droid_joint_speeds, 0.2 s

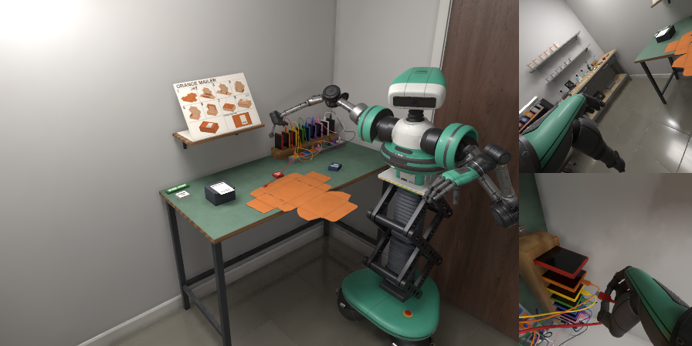R joints 19 113 -45 76 55 -96 40, 122 -800 1086, -91 -6 -41, 6 -100 0, 1, tips 18 36 106, 18 58 107, 7 46 62, -10 43 56, -22 42 51. L joints 7 48 45 132 85 -97 -6, 370 342 1129, 24 -13 -96, -84 46 -27, 96, tips 15 12 123, 21 -106 124, 4 -106 125, -13 -107 122, -28 -104 102. Torso joints 273. Base. Camera 1499 896 1763, -52 -75 -42, -81 58 -4

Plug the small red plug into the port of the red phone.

[-0.36, -0.61, 0.56, -0.90, -0.47, 0.18, -0.34, 1.00, 0.000, 0.000, 0.000, 0.000, 0.000, 0.000, 0.000, 0.000, 0.000, 0.000, 0.000, 0.000, 0.000, 0.000, 0.000, 0.00, 0.00, 0.01, -0.01, 0.00, 0.00, -0.01, 0.00, 0.000, 0.000, 0.000, 0.000, 0.000, 0.000, 0.000, 0.000, 0.000, 0.000, 0.000, 0.000, 0.000, 0.000, 0.000, 0.000, 0.000, 0.000, 0.00]
